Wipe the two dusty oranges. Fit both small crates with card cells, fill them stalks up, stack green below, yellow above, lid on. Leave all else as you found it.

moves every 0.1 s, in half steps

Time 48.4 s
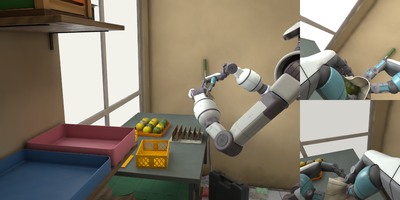C511 R601584766460582459428500570000t521547654i534561655m510563655e740601760 L591592756566534567572500430045t520475653i533411654m509410655e599627601

R486494495i498493498
R486490487
hold
Rm498492496
hold
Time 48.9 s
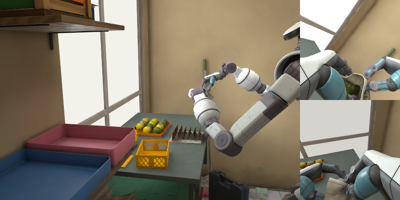C511 R599583764460582459428500570000t521547654i535561655m509562655e738600760 L591592756566534567572500430045t520475653i533411654m509410655e599627601

R500500500
hold
hold
Rt501515496i497494498m499493497
R498500502t501510497i498496499m500495498
R494500506
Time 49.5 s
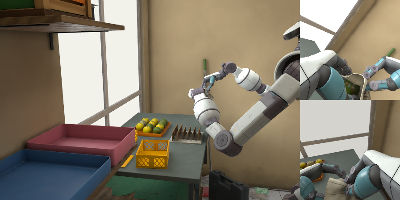C511 R599583764460582459428500570000t521547654i534561655m509562656e738600760 L591592756566534567572500430045t520475653i534411654m509410655e599627601

R488498504
R488492490
R495490478t501512497
R513500482t501513496m499495497
R524512499t501514496i498496498m499494497
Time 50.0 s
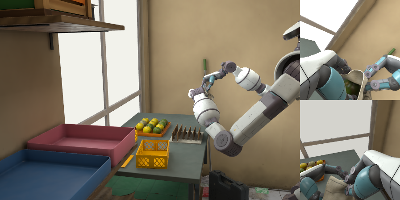C511 R598581762460582459428500570000t521546654i534561654m509562656e736600760 L591592756566534567572500430045t520475653i534411654m509410655e599627601

R521522517t502515495i498495498
R507518524t502514496
R487502516t502515496
R474488499t502517495
R477482479i498495498m499493496
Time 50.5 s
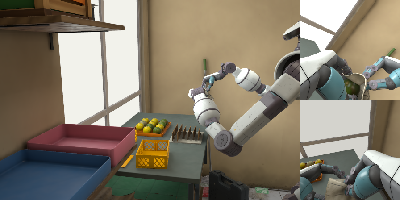C511 R597583765460582459428500570000t520546655i534560654m509562655e737600760 L591592756566534567572500430045t521475653i534411654m509410655e599627601

R493486474
R513500484t502518494
R524512501i499494498
R521522517
R507518524
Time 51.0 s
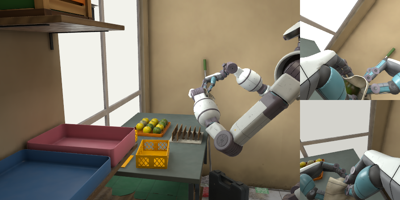C511 R600583764460582459428500570000t521546654i534560654m509562655e739601759 L591592756566534567572500430045t520475653i534411654m509410655e599627601

R485502515
R474488499
R479482479
R493486474
R513500484
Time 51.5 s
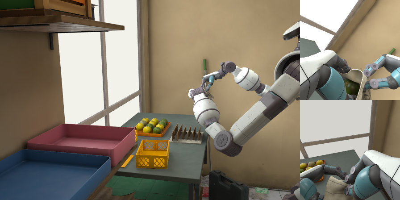C511 R597581762460582459428500570000t521546654i534560654m509562655e735600760 L591592756566534567572500430045t520475653i533411654m509410655e599627601

R524512501
R521522517
R505516524
R485502515
R476490499
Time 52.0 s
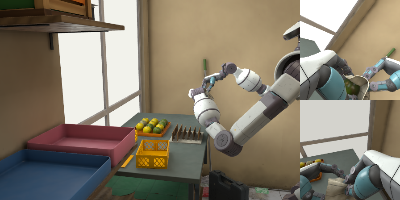C511 R599584766460582459428500569000t521546654i534560654m509562655e738601759 L591592756566534567572500430045t521475653i534411654m509410655e599627601

R479482479
R493486474
R513498484t502517495
R524514501
R521522517
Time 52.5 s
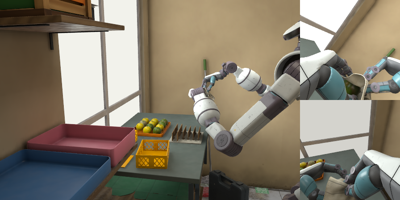C511 R600583763460582459428500570000t521546654i534560654m509562655e738601759 L591592756566534567572500430045t520475653i534411654m509410655e599627601

R507518524
R487502516
R474488499
R477482479
R493486474t502516495i498495498
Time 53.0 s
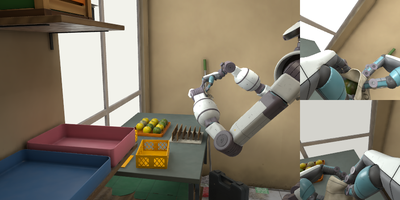C511 R597582763460582459428500570000t521546654i534560654m509562655e735600759 L591592756566534567572500430045t520475653i533411654m509410655e599627601

R513500484t502517495i498494498
R522510499
R512512508
R498506510t502515495i498495498m499493497
R492502508t501514496m499494497
